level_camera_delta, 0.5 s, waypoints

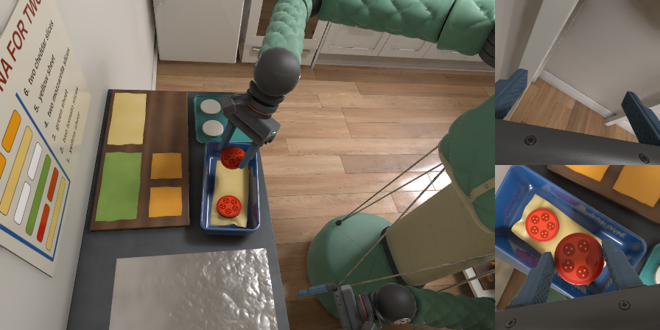R 52 568 400, -28 92 -29, -72 0 70, 55. L 277 824 100, -89 44 -12, -29 -33 90, 110. Camera 1559, 12 83 55, 99 -15 0

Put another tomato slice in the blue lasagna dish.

R498579501500500501499 L500500500500500500500
